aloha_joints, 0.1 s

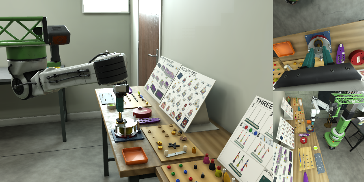R joints 51 103 -87 137 101 -83 94, 710 65 145, 0 0 -100, 13 99 0, 29. Torso joints 320. Base. Camera 372 -1070 564, 34 90 -27, 94 -35 -1
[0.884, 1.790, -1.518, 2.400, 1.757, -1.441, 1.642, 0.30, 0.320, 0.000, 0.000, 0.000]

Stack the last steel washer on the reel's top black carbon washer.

[0.884, 1.782, -1.531, 2.403, 1.741, -1.437, 1.645, 0.00, 0.320, 0.000, 0.000, 0.000]
